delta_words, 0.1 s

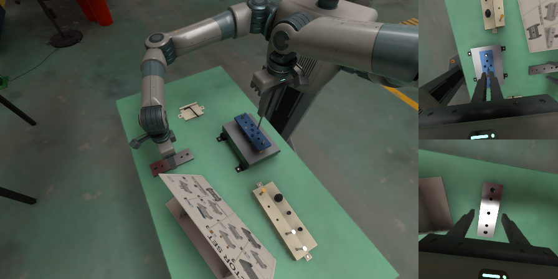R -171 692 348, 0 100 0, -46 0 89, 78. L 178 482 415, 0 100 0, -89 0 -45, 10. Base. Camera 741, -1 84 54, 100 1 0

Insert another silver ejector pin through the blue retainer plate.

R right 0 L left 7 down 22 away 44 tipaway 0 close 9 B500500500
